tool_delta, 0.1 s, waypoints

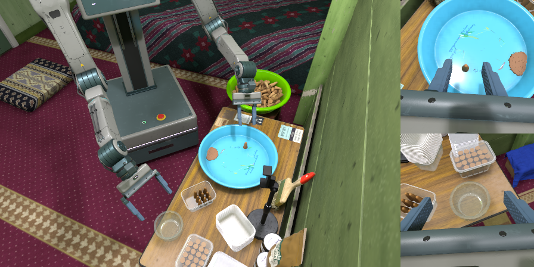R -182 781 385, 58 64 -50, -66 0 -75, 110. L 155 795 740, 1 74 -67, -100 0 -2, 45. Camera 927, -4 76 65, 100 5 0

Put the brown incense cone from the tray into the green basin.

R469500526501501500500 L474500530500500500500
